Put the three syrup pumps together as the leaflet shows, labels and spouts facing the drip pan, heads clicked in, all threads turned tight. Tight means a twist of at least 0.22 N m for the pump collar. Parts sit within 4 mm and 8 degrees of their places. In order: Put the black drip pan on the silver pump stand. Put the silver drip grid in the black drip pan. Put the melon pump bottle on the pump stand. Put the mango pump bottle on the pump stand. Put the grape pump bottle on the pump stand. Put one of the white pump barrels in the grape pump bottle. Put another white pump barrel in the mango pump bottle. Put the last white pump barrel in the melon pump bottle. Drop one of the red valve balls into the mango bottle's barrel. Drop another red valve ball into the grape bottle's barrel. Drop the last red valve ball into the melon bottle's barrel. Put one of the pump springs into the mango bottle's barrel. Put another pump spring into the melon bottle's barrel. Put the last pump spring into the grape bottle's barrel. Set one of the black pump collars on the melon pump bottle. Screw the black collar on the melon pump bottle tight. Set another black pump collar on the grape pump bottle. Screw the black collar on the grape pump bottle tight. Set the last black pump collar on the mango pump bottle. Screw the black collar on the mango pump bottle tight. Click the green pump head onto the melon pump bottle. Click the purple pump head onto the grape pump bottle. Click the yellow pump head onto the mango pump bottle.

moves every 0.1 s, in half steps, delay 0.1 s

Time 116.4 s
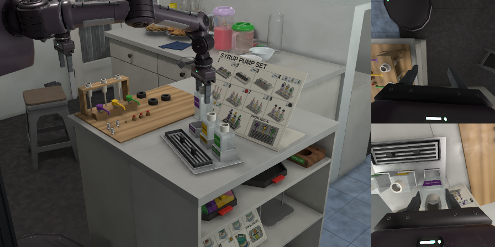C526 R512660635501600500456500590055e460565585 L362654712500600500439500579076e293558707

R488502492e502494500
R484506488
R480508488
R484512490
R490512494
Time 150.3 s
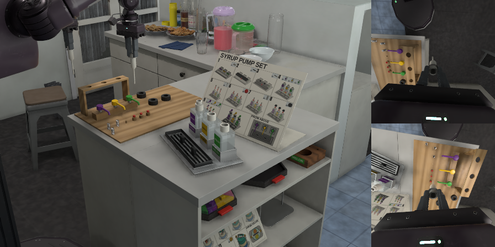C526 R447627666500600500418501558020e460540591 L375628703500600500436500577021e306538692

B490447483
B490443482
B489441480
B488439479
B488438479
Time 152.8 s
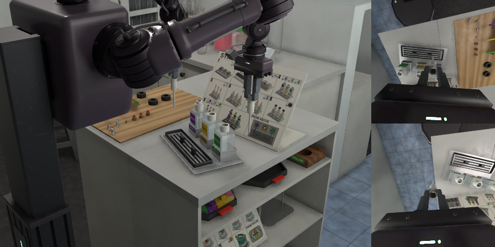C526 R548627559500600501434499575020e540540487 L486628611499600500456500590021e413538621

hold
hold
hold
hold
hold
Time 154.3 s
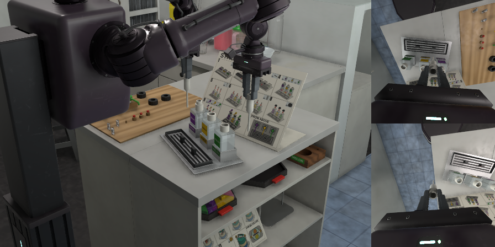C526 R546627560500600500434500575020e539540487 L502628611500600501457499590021e432539613

L576496492502502498500
L552498495e555506459
L528498497
L510496498
L500498500
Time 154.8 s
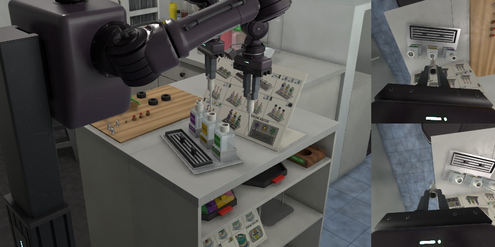C526 R546627559500600500434500575020e539540487 L518628610501600502458499591021e444541604

hold
hold
hold
hold
L494500502
L492500504
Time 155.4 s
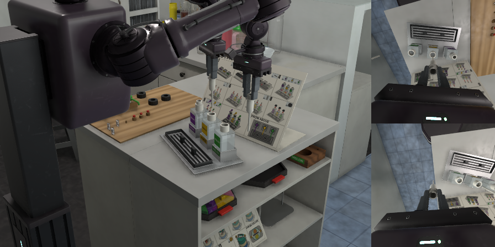C526 R546627560500600500434500575020e539540487 L519628610501600502458499591021e444541604

hold
hold
L496498498
hold
hold
hold
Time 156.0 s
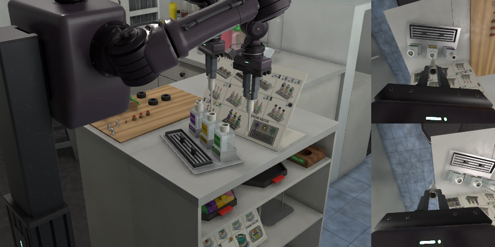C526 R546627560500600500434500575020e539540487 L518628610501600502458499591021e444541605

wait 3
L498504498
L498510498
L498518498
L498524496
L498528496
L498532498
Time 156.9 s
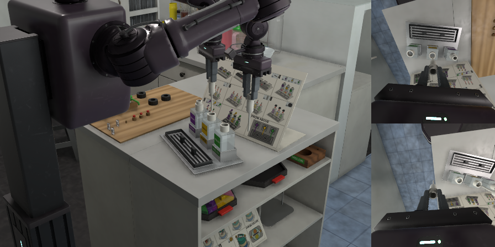C526 R546627560500600500434500575020e539540487 L518633610501600502458499591021e445544605

L496542500
L496552500
L496558500
L496560500
L496560500
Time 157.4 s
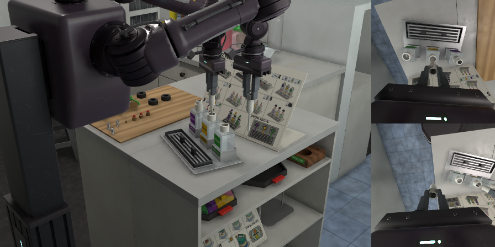C526 R546627560500600500434500575020e539540487 L518646610501600502458499591021e447552606

L496560498e516534492
L496554498
L498542498
L498528500
L496514500
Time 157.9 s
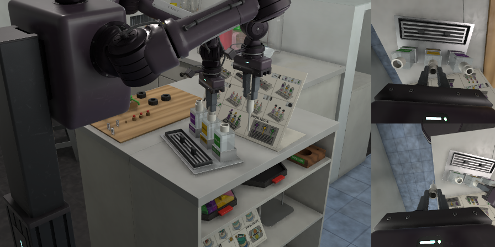C526 R546627560500600500434500575020e539540487 L519661610501600502458499591021e449559606

hold
hold
L496500498500500500519
hold
hold
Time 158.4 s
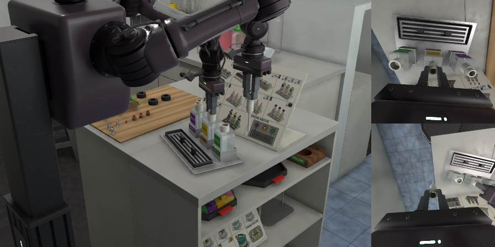C526 R546627560500600500434500575020e539540487 L518662610501600502458499591022e449560606

hold
hold
hold
L496496500
L496488500
R496498500 L496480500
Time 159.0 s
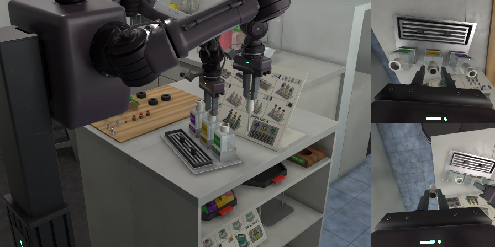C526 R546627560500600500434500575020e539540487 L518661610501600502458499591040e449559606

R492498508 L494468502
R484500520 L486462504
R471500537e485498546 L468466509
R459500555e473488563 L448478517498498500500
R451500571500502498500e464492577 L425500526
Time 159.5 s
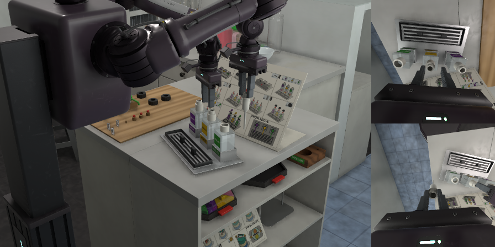C526 R541627567500600500434500575020e536538495 L513653612501600502457499590040e442554611

R446500579e462504581 L411518532498498500500
R448502573e462512577 L411524530498498502500
R457500561500502500500e463512567 L423520524498498502500
R469500541 L448514515
R484500522 L468508507
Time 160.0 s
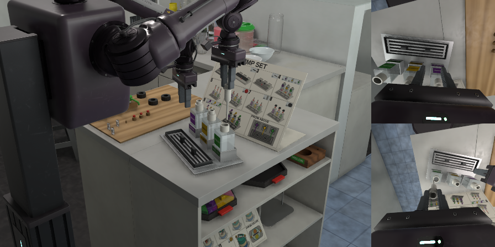C526 R529628586501600499436501577020e527540513 L492659620501600500456500590040e426554621

R494500506 L484504502
hold
hold
hold
hold
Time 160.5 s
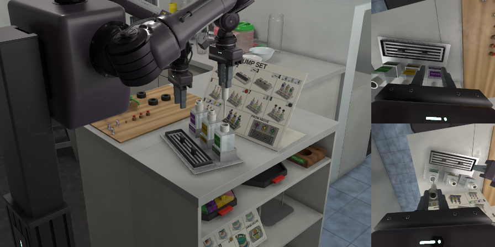C526 R529628587501600500436501577020e526540514 L490659620500600500456500590040e424554622

hold
L500496496
L502496496
hold
hold
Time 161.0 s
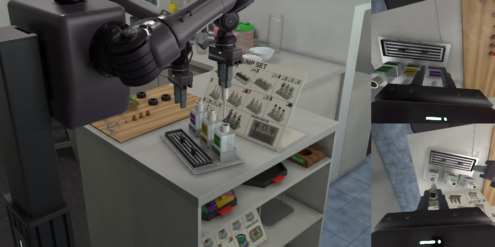C526 R529628587501600500436501576020e526540514 L491659620500600500456500590040e424554622

hold
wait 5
R500504494
R500510494
R500518494
R500524494
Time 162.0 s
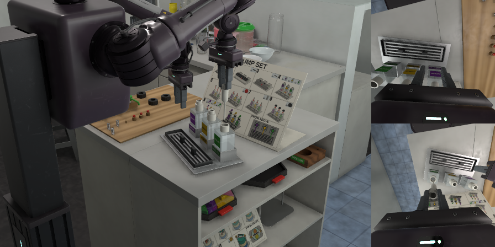C526 R529630587501600500436501576020e527541514 L491659620500600500456500590040e424554622

R500528496
R500532496
R500542498
R498550498
R498558496
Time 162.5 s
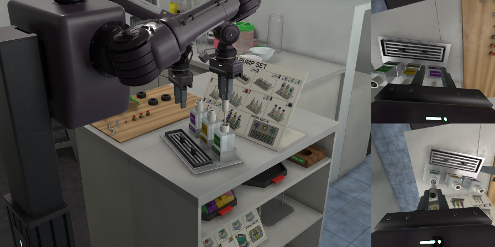C526 R529641587501600499436501577020e528548516 L491659620500600500456500590040e424554622

R498560496
R498562498
R498560498
R500552496
R500542496e502542506
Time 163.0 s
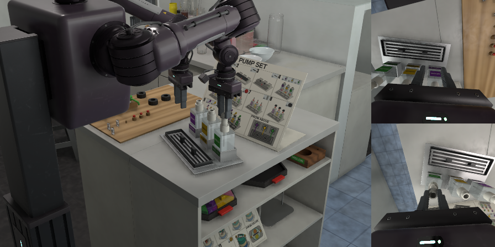C526 R529658587501600499436501576020e529558518 L491659620500600500456500590040e424554622

R498528496e502538504
R500514496e500528504
hold
R498500496
hold
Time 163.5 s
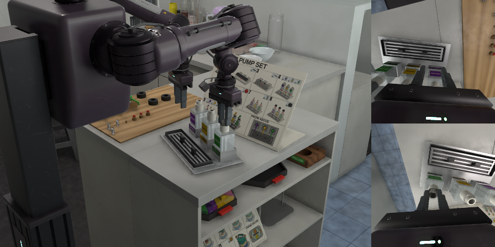C526 R529662587501600500436501577020e530563518 L491659620500600500456500590040e424554622

hold
R498498498500500500520 L500498496500500500490
hold
L498498498
R500498496
hold
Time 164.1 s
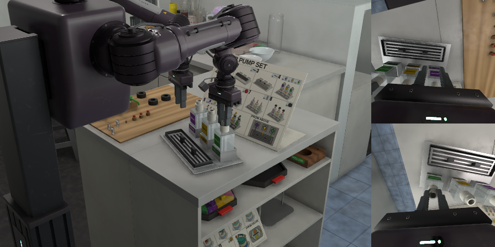C526 R529662587501600500436501576022e530563518 L491659620500600500456500590030e424554622

hold
L498500498
R498490496 L490502506
R498480496 L476506518500498500500
R500468492 L455510535e466516515
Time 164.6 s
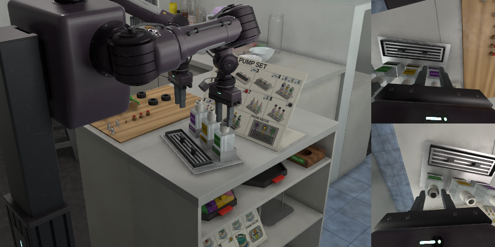C526 R529661587501600500436501577040e530562518 L489660621500600500456500590030e422554623

R502460484 L435516551
R509466462 L419522564
R513480440 L411524572e430526519
R522500416 L406526576500498500500e430532515
R528518401 L408526576e434530509
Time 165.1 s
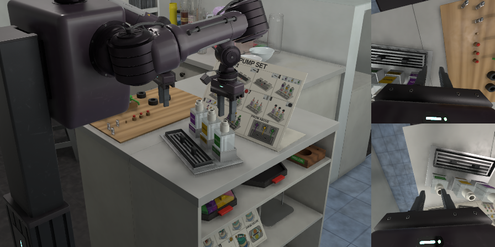C526 R531654577501600500436501576040e537557505 L469665639500600499455501589030e403560628

R528524401500500502500e536504421 L408526576e440528505
R524520414e525502433 L408524576502498500500e448530501
R515514440e515502454 L417522568e458526499
R509510460500500500500e509504472 L429520559
R504504480 L451512541
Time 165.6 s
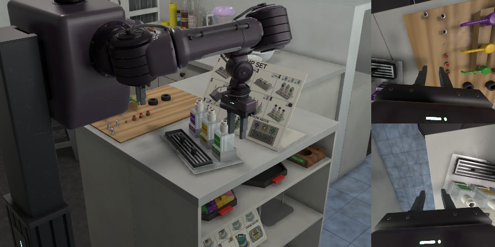C526 R537659556500600500436500576040e544558488 L446673659500600500454500589030e387566628

L472506523
L486502508
L496498500
hold
hold
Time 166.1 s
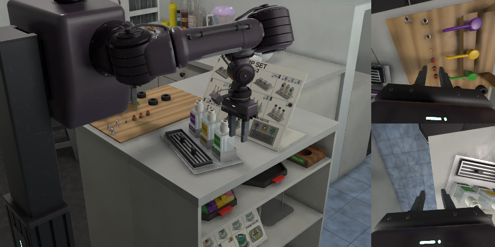C526 R538659554500600500436500576040e544558487 L440674664500600500454500589030e386566628

hold
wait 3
L502508496
L502522496
L500540498
L500554500
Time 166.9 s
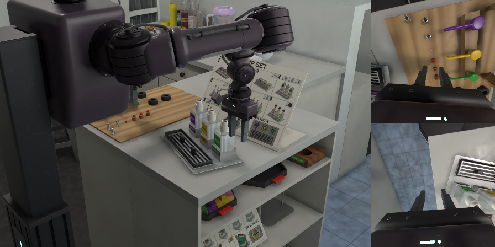C526 R538659554500600500436500576040e544558488 L440678664500600500454500589030e388569629

L498554498
L500546496
L500528496
L500510496
L498502498
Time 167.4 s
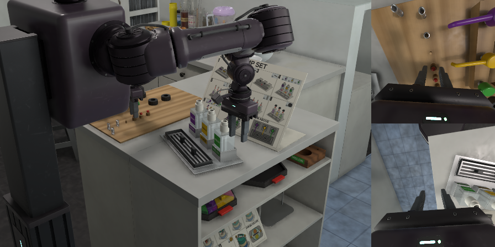C526 R538659555500600500436500576040e544558488 L440690664500600500454500589030e392574629

hold
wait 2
L500498498500500500470
hold
L498498496
hold
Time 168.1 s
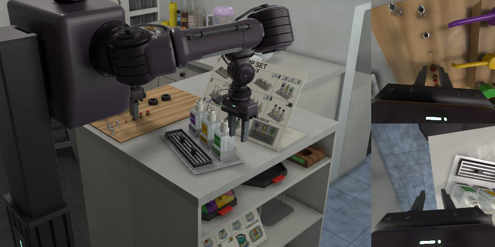C526 R538659555500600500436500576040e544558488 L440691665500600500454500589030e392575629

hold
hold
hold
hold
L500492498
L500484498
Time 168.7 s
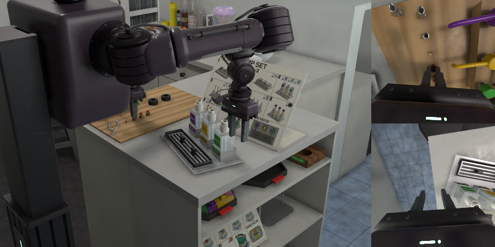C526 R538659555500600500436500576040e544558488 L440691664500600500454500589010e392574629

L502470496
L504454492
L518444484
L535440473
L557446457500502502500e530476503
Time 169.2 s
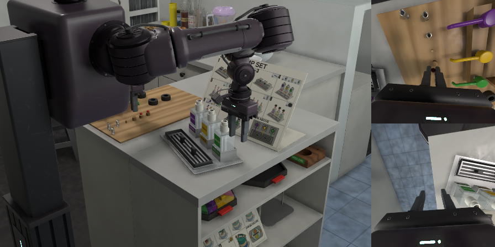C526 R537659555500600500436500576040e544558488 L443680663501600500454500589010e389569629

L577454444e548480505
L589460436e558486503
L591466434e566490499
L593466434500502500500e572494495
L593464432e576490492
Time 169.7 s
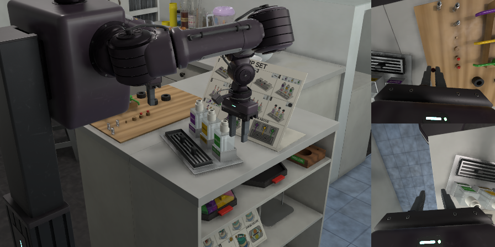C526 R538660554500600500436500576040e544558487 L465669647500600500455500589010e403565628

L593466432
L593466432500502500500
L591466432
L593466434
L593466432500502498500e591492460
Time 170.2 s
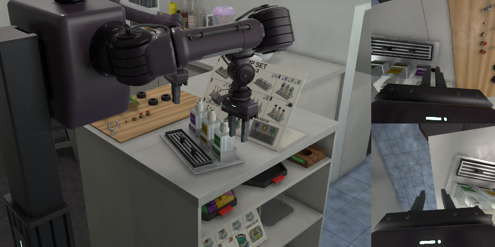C526 R538659554500600500436500576040e544558488 L491660629500600500456500590010e425563623

L593468432e591488452
L587470438e589482444
L577474444500502500500e583488440
L559478457e563496449
L535486473e539498465
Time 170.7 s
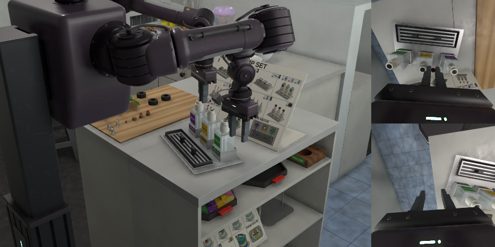C526 R538659554500600500436500576040e544558488 L515652612500600500457500591010e445559609

L516492486e522500478
L506496494e512504488
hold
hold
L496498500
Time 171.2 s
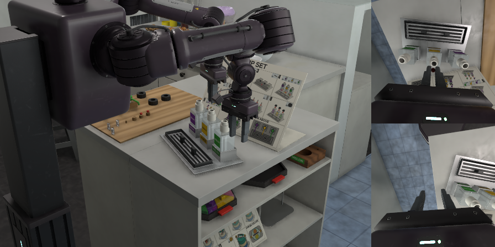C526 R538659554500600500436500576040e544558487 L519651609500600500457500590010e448559607

hold
hold
L496498500
hold
L492498502
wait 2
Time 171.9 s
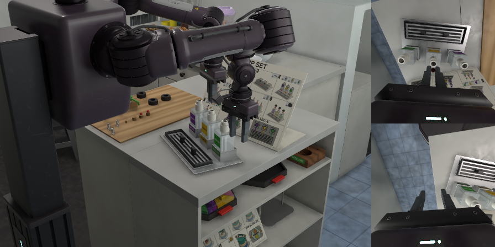C526 R538659554500600500436500576040e544558487 L519651610500600500457500590010e447559607

L496500500
hold
hold
L496502498
L496506498
L494512498
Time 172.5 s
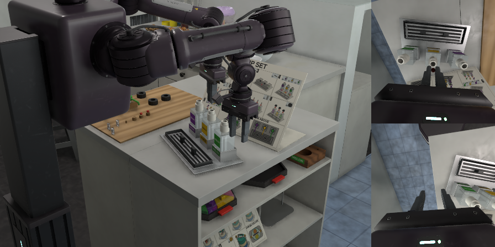C526 R538659554500600500436500576040e544558487 L519652610500600500457500591010e448559607

L494520500
L494522500
L496518498
L498514498
L496512500
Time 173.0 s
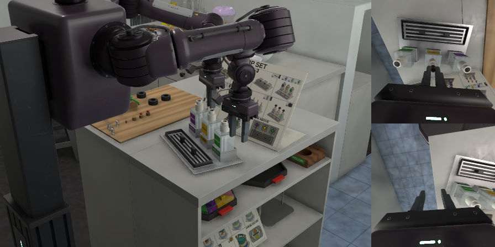C526 R538659554500600500436500576040e544558487 L518657610500600500457500591010e448562607

L496510500
L496508500
hold
hold
L496498498500500500514
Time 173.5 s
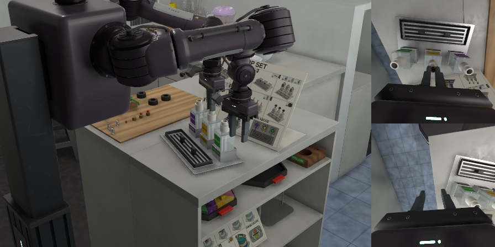C526 R538659554500600500436500576040e544558487 L518659610500600500457500591010e448564607

hold
hold
hold
hold
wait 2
L496492500
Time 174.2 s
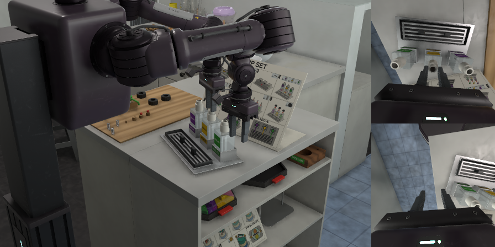C526 R538659554500600500436500576040e544558487 L518659610500600500457500590024e448564607

L496484500
L494474502
L486468508
L472470519
L455482533
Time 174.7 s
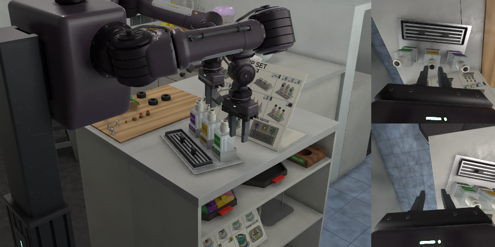C526 R538659554500600500436500576040e544558487 L517653611500600500458500591024e445560610

L437500549
L421516562500498500500e437496543
L415524568
L413526568500498500500
L413530568
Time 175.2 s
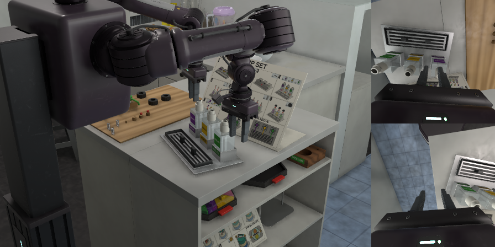C526 R538659554500600500436500576040e544558487 L498656627500600500457500590024e427559622

L413530568500498500500
L415528568e446510519
L415528568e448506515
L415528568500498500500e454510511
L415528568
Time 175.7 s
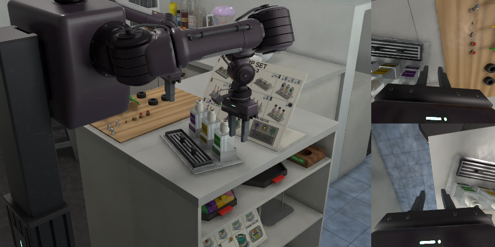C526 R538659554500600500436500576040e544558487 L475664646500600500456500590024e409562627

L417526568
L415526568e458524507
L421526562500498500500e466530505
L429522555e478522504
L449516539e492512502
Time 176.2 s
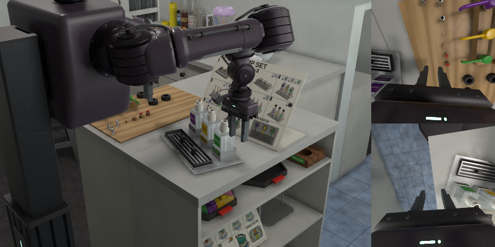C526 R537660555500600500436500576040e544558487 L453672665500600499454501589024e397567629

L468508523e502504500
R500500496 L484502512e506506500
L492498504e508502500
L496500498e510504500
hold
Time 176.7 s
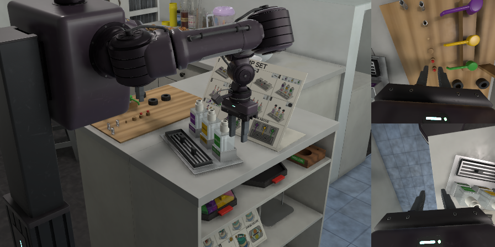C526 R538659555500600500436500576040e544558488 L446674671500600499454501589024e396567629

hold
hold
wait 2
L502496494
L504496494
L502496494
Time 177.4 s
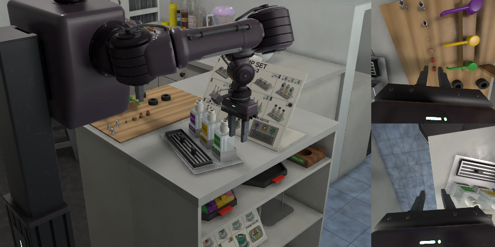C526 R537659555500600500436500576040e544558488 L447674671500600500454500589024e396568629

hold
hold
L500500498502498500506
L500508496
L500520496500500500500
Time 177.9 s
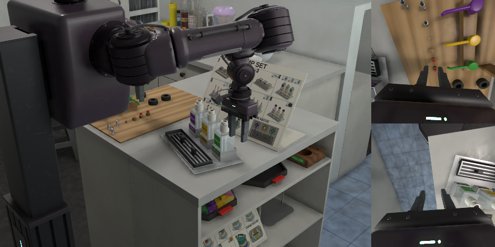C526 R537659555500600500436500576040e544558488 L447675671500600500453500588024e396568629

L500540496
L500556496
L498556496
L500544498
L500526498
